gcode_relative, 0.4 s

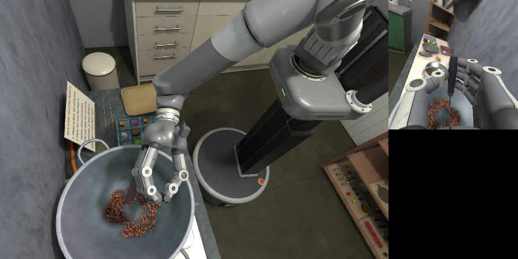R 593 390 426, 14 95 -27, 93 -3 37, 10, tips 0 -19 176, 30 15 178, 0 14 177, -30 13 178. Base. Camera 615 505 950, -21 -47 -86, -98 11 18

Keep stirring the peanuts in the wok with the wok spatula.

G91 G1 X-24.8 Y11.0 Z22.9 A7.3 B5.3 C-0.7 S0.0
M100 (index) 0.0 -1.2 -0.9
M100 (ring) 0.0 -0.1 -0.9
